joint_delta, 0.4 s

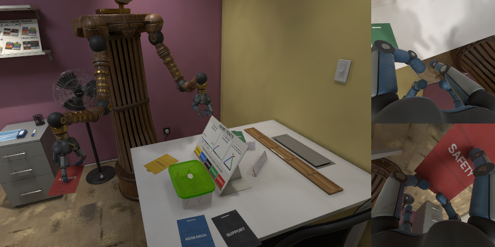R joints 31 24 21 86 -9 -109 69, 508 -692 125, 0 1 -100, -54 -84 0, 29, tips 0 -25 162, 115 0 177, 0 24 162, -116 0 177. L joints 33 25 -49 100 21 -116 112, 647 193 183, 0 1 -100, 0 -100 -1, 15, tips 0 0 179, 35 0 132, 0 -34 132, -34 0 132. Torso joints 448. Base. Camera 1693 -842 814, -70 58 -42, 66 75 -5

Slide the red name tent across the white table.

R500500500499500502500485t500506497i500500500m500491494r500500499 L499501501498501501500501i500500500m500500500r500500500 B482594429
